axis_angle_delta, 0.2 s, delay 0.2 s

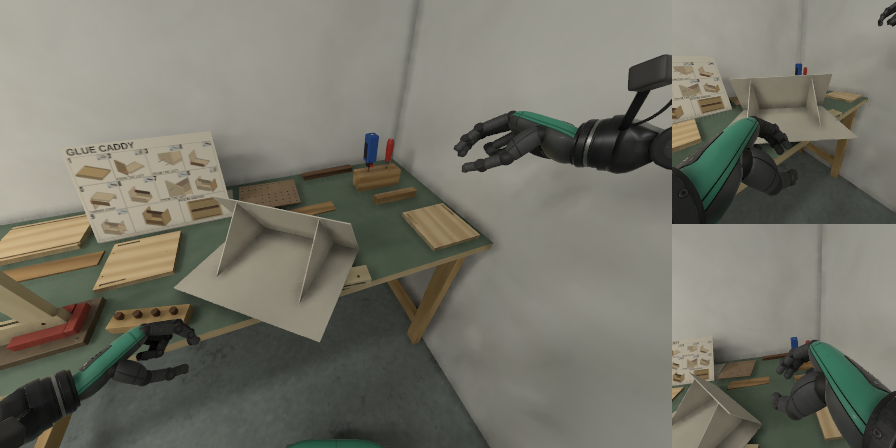R 489 -228 375, 25 72 -64, 96 -7 29, 28, tips 15 25 124, 24 68 126, 6 69 125, -10 40 66, -21 39 60. L 269 276 95, 18 -67 -72, -95 6 -30, 30, tips 15 -25 125, 24 -69 125, 6 -69 125, -10 -40 66, -21 -39 60. Base. Head 0 39. Camera 103 0 557, 75 0 -66, 0 -100 0

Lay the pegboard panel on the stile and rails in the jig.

right position: 0.0 0.0 0.0; thumb: 0.0 0.0 0.0; index: 0.0 0.0 0.0; middle: 0.0 0.0 0.0; ring: 0.0 0.0 0.0; little: 0.0 0.0 0.0
left position: 2.6 -1.0 -1.7; rotation: 0.27 -0.96 0.01 16.9; gripper: 3.0; thumb: 0.0 0.0 0.0; index: 0.0 0.0 0.0; middle: 0.0 0.0 0.0; ring: 0.0 0.0 0.1; little: 0.1 0.1 -0.1
head: 0.1 0.0
